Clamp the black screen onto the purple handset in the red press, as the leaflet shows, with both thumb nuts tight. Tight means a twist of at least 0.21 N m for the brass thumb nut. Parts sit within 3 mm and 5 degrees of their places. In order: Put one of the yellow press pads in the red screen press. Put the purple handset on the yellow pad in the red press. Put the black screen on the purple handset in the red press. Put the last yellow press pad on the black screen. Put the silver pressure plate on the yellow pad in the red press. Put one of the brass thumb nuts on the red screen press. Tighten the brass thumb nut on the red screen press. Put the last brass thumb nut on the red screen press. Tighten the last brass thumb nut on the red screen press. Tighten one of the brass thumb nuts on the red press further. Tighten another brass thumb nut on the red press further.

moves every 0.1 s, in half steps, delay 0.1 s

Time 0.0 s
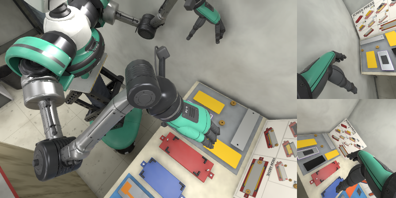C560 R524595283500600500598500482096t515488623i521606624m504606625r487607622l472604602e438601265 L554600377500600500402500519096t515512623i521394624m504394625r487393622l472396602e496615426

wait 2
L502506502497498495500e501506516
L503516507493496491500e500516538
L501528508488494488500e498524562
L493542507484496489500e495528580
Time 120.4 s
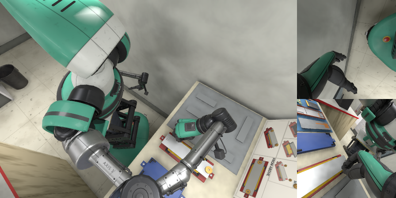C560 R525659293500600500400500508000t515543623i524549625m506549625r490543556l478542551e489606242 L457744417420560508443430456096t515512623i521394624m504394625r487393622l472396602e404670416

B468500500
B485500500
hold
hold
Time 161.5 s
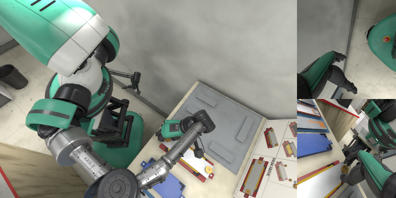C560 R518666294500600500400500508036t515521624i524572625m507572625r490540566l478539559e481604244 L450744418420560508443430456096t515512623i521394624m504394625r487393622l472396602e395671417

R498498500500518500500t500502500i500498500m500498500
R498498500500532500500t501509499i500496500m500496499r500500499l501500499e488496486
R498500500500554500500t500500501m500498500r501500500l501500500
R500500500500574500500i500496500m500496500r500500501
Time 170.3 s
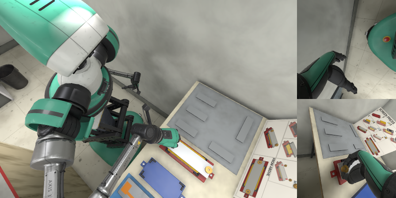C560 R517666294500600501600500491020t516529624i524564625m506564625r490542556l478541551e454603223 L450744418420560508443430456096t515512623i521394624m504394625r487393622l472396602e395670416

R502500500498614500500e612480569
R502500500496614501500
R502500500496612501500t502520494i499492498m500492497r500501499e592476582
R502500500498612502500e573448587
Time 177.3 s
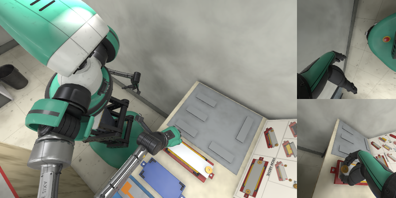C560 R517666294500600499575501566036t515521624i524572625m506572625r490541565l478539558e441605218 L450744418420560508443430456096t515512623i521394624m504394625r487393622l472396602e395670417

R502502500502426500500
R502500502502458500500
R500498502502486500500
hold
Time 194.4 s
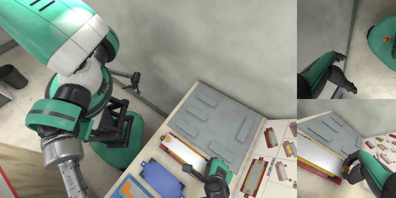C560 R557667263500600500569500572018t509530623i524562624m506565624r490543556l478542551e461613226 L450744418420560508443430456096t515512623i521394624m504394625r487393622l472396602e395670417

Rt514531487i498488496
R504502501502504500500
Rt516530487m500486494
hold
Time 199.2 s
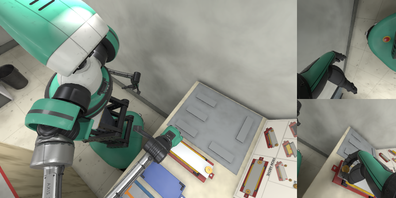C560 R517667295501600500570500571018t513530624i524562624m505565625r490540558l479540553e440612218 L450744418420560508443430456096t515512623i521394624m504394625r487393622l472396602e395670417

Ri498487496m500486494r499501499
Rt504528489l500501499
Rr500501499
Rr500501499
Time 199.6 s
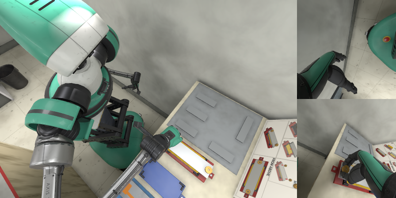C560 R517667295500600500574500568019t514530624i523563625m505564625r490542557l478541551e440612218 L450744418420560508443430456096t515512623i521394624m504394625r487393622l472396602e395670417

R502502500500520500500t504527489i498488495m501487494
R500502500500554502500
R500500500500562500500
R500500500500538500500
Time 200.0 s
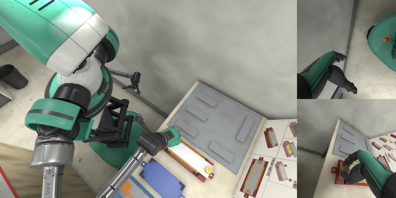C560 R517667295500600500589500545019t513530624i523563624m507565625r490542556l478542551e441613218 L450744418420560508443430456096t515512623i521394624m504394625r487393622l472396602e395670417

R500500500t505529488i498486495m499485494r500501499
hold
Rt505530487m499484493
R500500500500520500500
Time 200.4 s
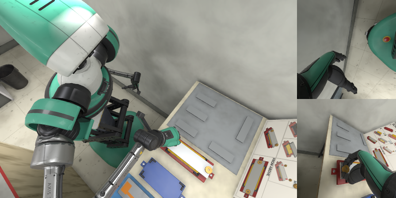C560 R517667295500600500591500541019t513530624i524562624m506565625r490543556l478542551e441613218 L450744418420560508443430456096t515512623i521394624m504394625r487393622l472396602e395670417

R502500500500554500500e531492509
R502500500500562498500
R502500498498538498500
hold
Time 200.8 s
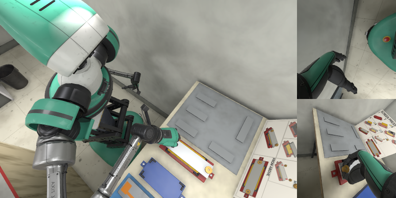C560 R517667295501600500600499509018t512530623i524562624m506565625r490543556l478542551e446612219 L450744418420560508443430456096t515512623i521394624m504394625r487393622l472396602e395670417

R500500498t507530488
hold
R500500498500520502500
R500500498500554502500
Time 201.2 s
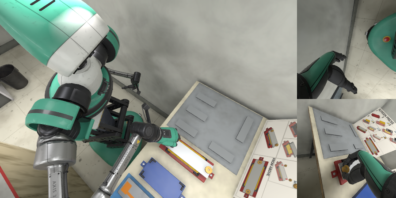C560 R517667295500600500600500504018t512530623i524562624m506565625r490543556l478542551e448612220 L450744418420560508443430456096t515512623i521394624m504394625r487393622l472396602e395670417

R502500498500562500500t508529488
R502500498500538498500
hold
Rt510529489m499485494
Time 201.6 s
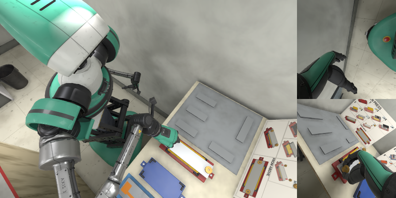C560 R517667295501600500597499476018t512530623i524562624m506565625r490543556l478542551e455612223 L450744419420560508443430456096t515512623i521394624m504394625r487393622l472396602e395670417

R500500498
R500500498500520502500
R500500498500556502500e558492532
R500500498500564502500
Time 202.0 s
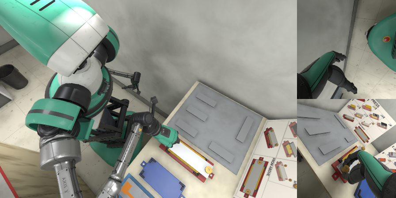C560 R517667295501600500592500461018t516531624i524561624m506566625r490543556l478542551e460612226 L450744419420560508443430456096t515512623i521394624m504394625r487393622l472396602e395670417

R498500498498538500500t505527489m500484493
Rt503525490i497489496
hold
Rt502525490m499484493
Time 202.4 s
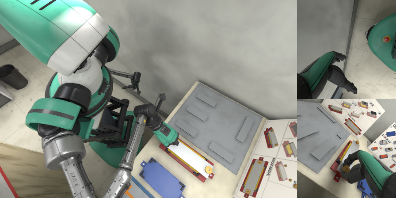C560 R518667296501600500584499446017t518531624i524561624m506566625r490543556l478542551e465611229 L450744419420560508443430456096t515512623i521394624m504394625r487393622l472396602e395670417

R497502495500522502500t501524490
R497502495502556502500e545500534
R497502495500562502500e549494536
R495500495500538502500
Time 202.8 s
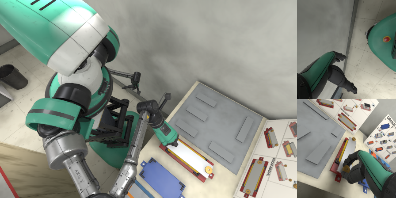C560 R518667295501600500566499425017t518531624i523561624m506566625r490543556l478542551e472611234 L450744419420560508443430456096t515512623i521394624m504394625r487393622l472396602e395670417

Rt501526490
Rt501527489m500484493
hold
R494502497500520502500e514484514
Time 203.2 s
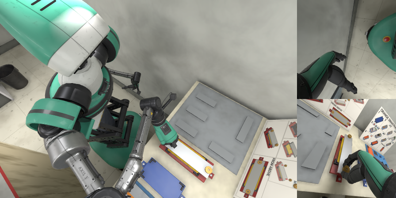C560 R518667295501600500562499422017t517531624i523561624m506566625r490543556l478542551e473611235 L450744419420560508443430456096t515512623i521394624m504394625r487393622l472396602e395670417

R494502497500554502500e534462538
R494502497500562502500e537458545
R492500497500538502500
hold
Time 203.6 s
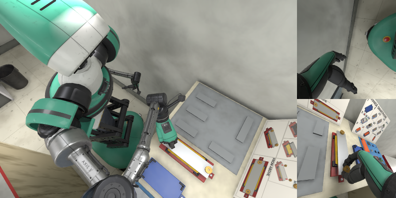C560 R519667295501600499534499406015t518533623i523559624m507567625r490543556l478542551e479604241 L450744419420560508443430456096t515512623i521394624m504394625r487393622l472396602e395671417

Rt499524490m499482492
hold
R488498498t499513496i499496499m499491497
R488494498500496502500t500501500i500499500m499500500e496484499
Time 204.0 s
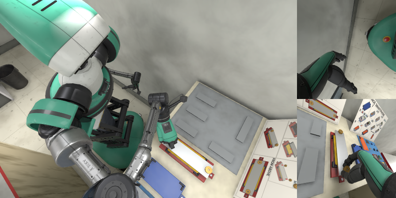C560 R519667295501600500533499406015t518533623i523559624m507567625r490543556l478542551e479604242 L450744419420560508443430456096t515512623i521394624m504394625r487393622l472396602e395671417

R488492498500486502500t500499500i500501500m500501500e491480494
R488492498502472502500t500499500i500501500m500501500e481484483
R490496498502450502500t499499499i499501499m500502499e468490470
R494500499502424502500t498499499i499500499m500503500e449494453
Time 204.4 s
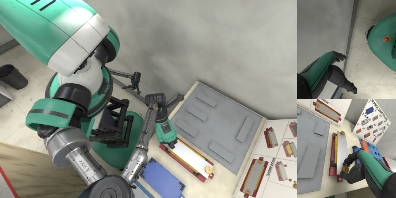C560 R518666295501600500551499414023t519529624i524564625m507569625r490543556l478542551e475601239 L450744418420560508443430456096t515512623i521394624m504394625r487393622l472396602e395670417

R496500499502406502500t497493500i499505500m500505500r500499504l500499503
R496498499502398500500t496491500i500507500m500503500
R496498499500396500500t496491500i500508500m500501500r500498507l501498506e400514433
R498500502500394500500t498497500i500504500
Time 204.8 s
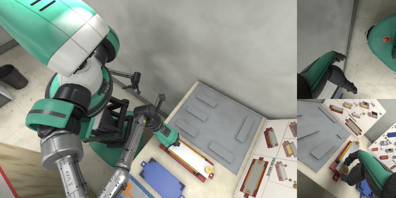C560 R517666294500600500593500464036t515521624i523571625m507573625r490542560l478540555e459603226 L450744418420560508443430456096t515512623i521394624m504394625r487393622l472396602e395670417

R500498502502394500500t500500501i500501501r500501503l500500503
R498500502502396500500t500502501r500500502l500500502
R500498500502400498500r500500502l500500502
R500498500504404499500t500501500r500499503e458508487
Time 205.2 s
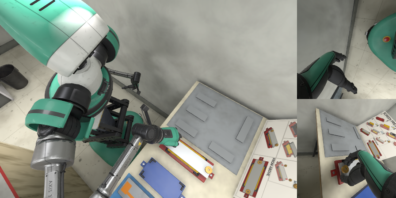C560 R517666295499600499594502535036t515521624i523572626m507572625r490541564l478539558e443607219 L450744418420560508443430456096t515512623i521394624m504394625r487393622l472396602e395670417

R502498500504408499500r500499501
R502498500504408499500r500499501
R502500500502412498500
R504498503505442497500
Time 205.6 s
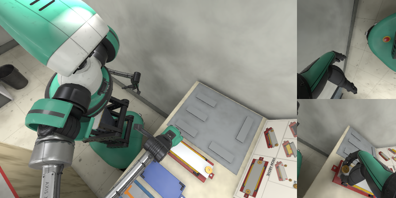C560 R517666294499600499555501584036t515521624i523572626m507572625r490540566l478539559e443607219 L450744418420560508443430456096t515512623i521394624m504394625r487393622l472396602e395670417

R502498502504476499500
hold
hold
R500504500t500502500i500497500m500498500
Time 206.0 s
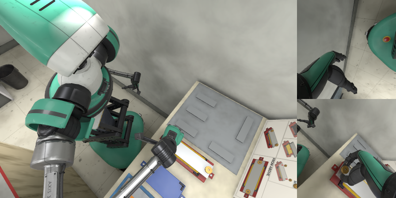C560 R517666295500600501546500589036t515521624i523572626m507572625r490540566l478539559e444608219 L450744418420560508443430456096t515512623i521394624m504394625r487393622l472396602e395670417

R500506500t500508500i500492500m500493500
Rt500509500i500491500m500491500
Rt501509498i500495499m500496499r500500499
R500502500500508500500t502521494i499491497m499492497r500500497l501500498
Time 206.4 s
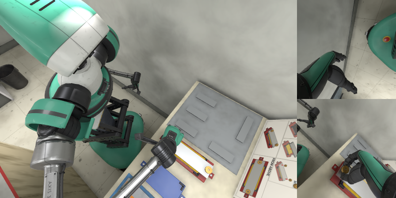C560 R517667295500600501546500589023t515527625i523564626m507566625r490540566l478539559e444608219 L450744418420560508443430456096t515512623i521394624m504394625r487393622l472396602e395670417

R500502500500520500500t503532487i498486494m499487493
R500500500500538500500t503532487i498486495m499486494r500500497l501500497
R502500500500550498500t504532487i498485495m499484494r500500497
R502500500500542498500m499484493r500500497l500500498e490492498
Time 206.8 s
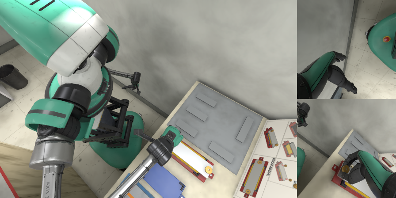C560 R517667295500600500565500576019t512530623i524562624m506565624r490540562l479540556e441608218 L450744418420560508443430456096t515512623i521394624m504394625r487393622l472396602e395670417

R504500501500526500500t508531487r500500497l500500498
R504500501m500484493r500500497l500500498
hold
Rt511531488i498488496m500485494r500501498l500501498
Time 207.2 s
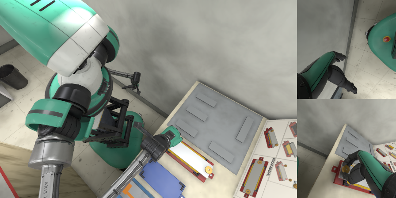C560 R517667295500600500573500568018t510530623i524561624m506565624r491540558l479540553e441607218 L450744418420560508443430456096t515512623i521394624m504394625r487393622l472396602e395671417

hold
R502500500500504498500t511529488i497489496m500486494r499501498l500501498
R502500500500516500500t511528489r499501499
R502500500500528500500t511527489i497490496l500501499
R502500500498522500500t512527490m499487495r500502499l500501499
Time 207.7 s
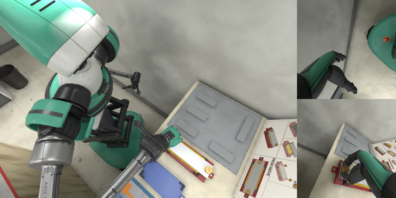C560 R517667295500600500579500561019t510530623i524561624m507565624r490541557l478541552e441607218 L450744418420560508443430456096t515512623i521394624m504394625r487393622l472396602e395671417

hold
R502500498500504500500
Rt514528489
hold
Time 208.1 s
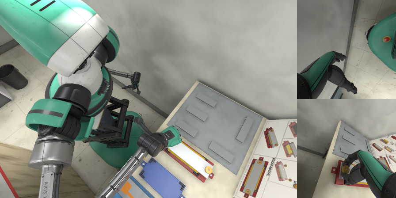C560 R517667295500600500582500557019t510530623i524561624m507565625r490543556l478542551e441607218 L450744418420560508443430456096t515512623i521394624m504394625r487393622l472396602e395671417

R502500498500504500500t515528489m498486494
R502500498500516500500
R502500500500528500500
R502500500500524500500t516529489i498488496
Rt507528488m500485493
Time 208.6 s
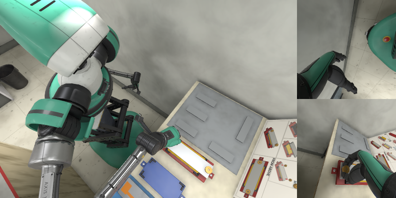C560 R517667296500600501588500548013t523534623i523560624m505565625r490543556l478542551e441607218 L450744419420560508443430456096t515512623i521394624m504394625r487393622l472396602e395671417

R503500492498504500500t493520491i499489496m500485494
Rt491508497m500487495
R497500491t491506498i498491497m500489496
Rt493505499i498492498
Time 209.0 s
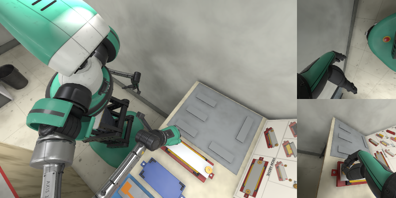C560 R518667296500600500589499545000t528550617i524557623m505562624r490543556l478542551e442607218 L450744419420560508443430456096t515512623i521394624m504394625r487393622l472396602e395671417

R498492489t493498501i499496499m500492497r500500502l500499501
R498484489t492486506i501503501m501499500r500499504l501499503
R498478489t491477507i501508501m501504501r500499506l501497506
R497474491t490476507i501508501m501504500r500499504l501498507
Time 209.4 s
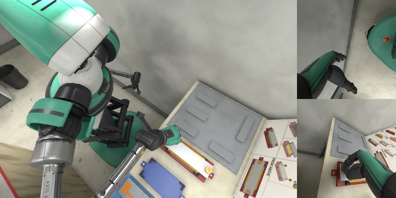C560 R518665296500600500589500545000t528547619i523559625m506563625r490542559l478541553e441606218 L450744419420560508443430456096t515512623i521394624m504394625r487393622l472396602e395671417

R497476491t488476505m500504500
R501480496t491491501m500502500r500500502
R502488500t496500500l500500501
Rm500499500r500500502l500500501
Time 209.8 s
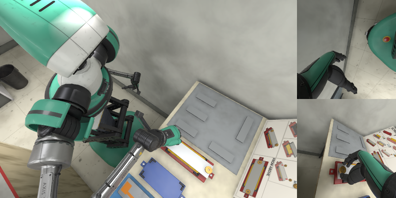C560 R517661294500600500589500545029t515523625i524566625m506567625r490541563l479539559e440606218 L450744418420560508443430456096t515512623i521394624m504394625r487393622l472396602e395671417

Rr500500502
hold
Rt500498500i500502500m500503500r500499501
R500500500500496500500t500495500i500506500m500506500r500499501
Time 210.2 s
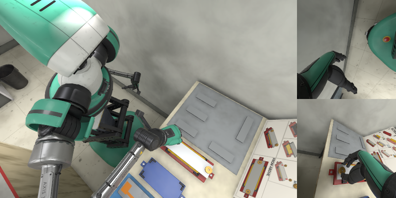C560 R517661295500600500589500545026t515526625i524567625m506567625r490541565l479539560e441606218 L450744418420560508443430456096t515512623i521394624m504394625r487393622l472396602e395671417

R500500502500490500500
R500500500500480500500
R498498500500468500500
R498498498500452500500
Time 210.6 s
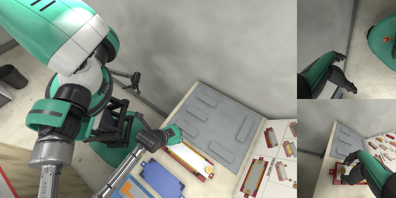C560 R517661295500600500582500557036t514522625i524572625m506572625r490540566l479539560e440606218 L450744418420560508443430456096t515512623i521394624m504394625r487393622l472396602e395671417

R500500500502440500500
R502500500502436500500
R502500500500440500500e523494506
R500510500500460500500
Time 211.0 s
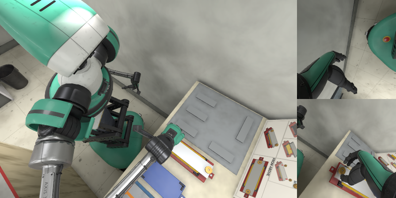C560 R517661295500600500552500586036t514521625i524572625m506572625r490540566l479539560e443607219 L450744418420560508443430456096t515512623i521394624m504394625r487393622l472396602e395670417

R500518500
R498524500
R498522500
R498520500
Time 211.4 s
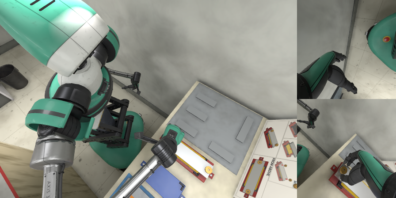C560 R517665295500600500546500589036t514521625i524572625m506572625r490540566l479539560e444607219 L450744418420560508443430456096t515512623i521394624m504394625r487393622l472396602e395670417

R500516500
hold
hold
hold
R500502500t500508500i500494500m500494500
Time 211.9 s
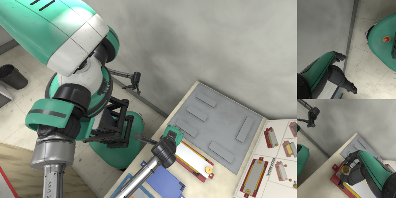C560 R517667295500600500546500589036t515521625i524572625m506572625r490540566l479539560e444608219 L450744418420560508443430456096t515512623i521394624m504394625r487393622l472396602e395670417

Ri500489500m500489500
Ri500489500m500489500
Rt501507499i500494500m500495500
Rt501507498i499498499m500496498
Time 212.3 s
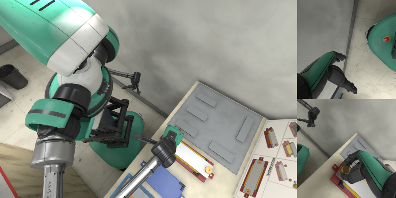C560 R517667295500600500546500589022t515526625i524562626m507564626r490540566l479539560e444608219 L450744418420560508443430456096t515512623i521394624m504394625r487393622l472396602e395670417

Rt502520494i498493497m499492496r500500498l500501498
Rt503530489i498488495m499487494r500500497l501500497
Rt503531488i498486495m499485493l501500497
Rt503531488i498486495m499484493r500500497l501501497
Rr500500497l501500498
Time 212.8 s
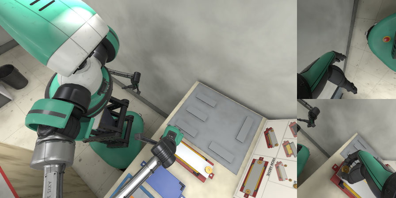C560 R517667295500600500546500589019t515529624i524561625m506564625r490540563l479539557e444608219 L450744418420560508443430456096t515512623i521394624m504394625r487393622l472396602e395670417

R502502500500504500500t503530488l500500498
R502502500500514500500t503529489i497489496m500485493r500500497l500500498
R502502500500530500500t503528490m501485494l500500498
R502502498500546500500t503527490m501486494r500501497l500501498
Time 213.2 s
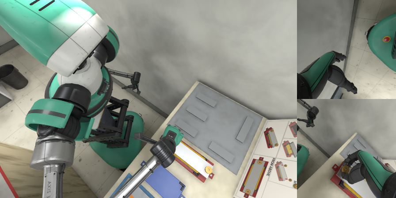C560 R517667295500600500551500586019t514529624i524561625m505564625r490540559l479540554e443608219 L450744418420560508443430456096t515512623i521394624m504394625r487393622l472396602e395670417

R502502498500548500500t505526491i498490497l500501498
R502502498500534500500t506525491i498491497m499487495
R502502498500520500500t508524492r499501499l500501499
Rt509523492i498492497l500501499
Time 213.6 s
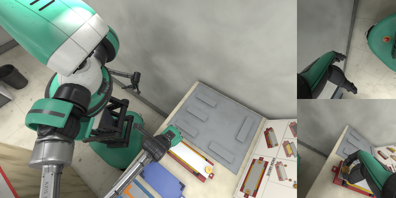C560 R517667295500600500572500570019t510529624i524560625m507565625r490541557l479541552e441608218 L450744418420560508443430456096t515512623i521394624m504394625r487393622l472396602e395670417

Rt510522493r499501499
Ri498493498r500502499
hold
R503500496t505512498i499496499m499493498r500501500
R502496498t499500500i500499500m500499500r500499500
R502490498t499499500i500501500m500501500e500492500
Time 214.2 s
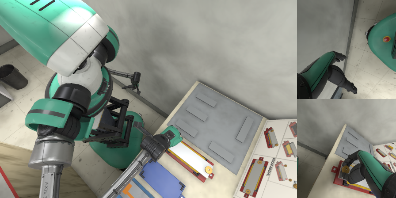C560 R517667295500600500573500568020t511528624i524561625m507565626r490543556l478542551e441608218 L450744418420560508443430456096t515512623i521394624m504394625r487393622l472396602e395670417

R502480498t500499500m500502500r500499500e498488500
R500464498500502500500t500499499i500502499m500502499
R500448498500506500500t500498499i500502499m500503499
R503434496500516500500t502493500i500509500m500508500r500500503l500499503
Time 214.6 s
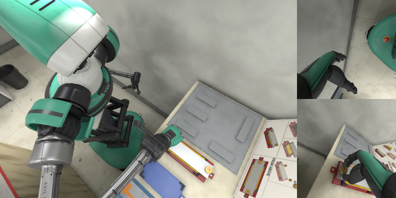C560 R517662295500600500574500567024t510526624i524563625m507567625r490542556l478542551e440606218 L450744418420560508443430456096t515512623i521394624m504394625r487393622l472396602e395670417

R506422491500526500500t503488500i500514501m500512500r500499503
R512416480500532500500t504485501i500518501m500515501r500499507l501498506
R519416469500534500500m500510500
R525426462500534500500t502494500l500500503
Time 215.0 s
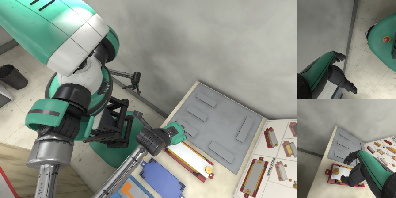C560 R519646292500600500585499553053t513513624i524580626m507582626r490541562l478540556e438603218 L450744418420560508443430456096t515512623i521394624m504394625r487393622l472396602e395670417

R525436460500530500500r500500502l500500502e499480504
R520450465500524500500i500501500m499500500r500500502l500500502e497478504
R514462474500518500500e501484504
R509478485e504494503
